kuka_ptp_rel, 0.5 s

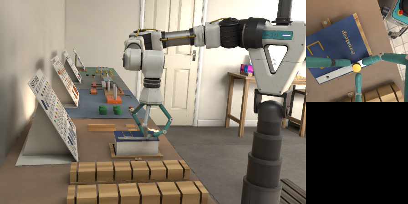R joints 73 65 -83 103 -100 82 136, 469 -301 849, 0 0 -100, 14 99 0, 32, tips 0 -23 167, 20 8 167, -17 14 167. Torso joints 370. Base. Camera 1400 330 1222, -82 -54 -19, -56 82 6

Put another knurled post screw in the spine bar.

PTP_REL {A1 1.62, A2 3.40, A3 0.94, A4 2.81, A5 1.84, A6 2.00, A7 -10.87}
GRIP(34.3)
SET_thumb({thumb_x 0.0, thumb_y 1.2, thumb_z -0.5})
SET_index({index_x -0.7, index_y 1.0, index_z 0.0})
SET_middle({middle_x -0.6, middle_y -1.3, middle_z 0.0})
